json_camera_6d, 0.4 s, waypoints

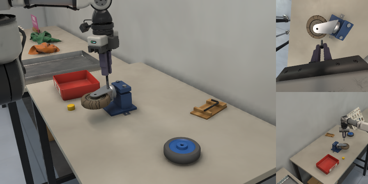R -102 -69 934, 4 92 39, 43 -37 83, 12. Base. Camera 473, -4 -92 -39
{"arm": {"position": [-0.102, -0.069, 0.934], "rotation": [-0.903, -0.128, 0.409, 0.427, -0.367, 0.827], "gripper": 0.012}, "base": [0.000, 0.000, 0.000]}

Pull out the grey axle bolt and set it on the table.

{"arm": {"position": [0.007, -0.018, 0.929], "rotation": [-0.797, -0.203, 0.569, 0.603, -0.334, 0.725], "gripper": 0.000}, "base": [0.000, 0.000, 0.000]}
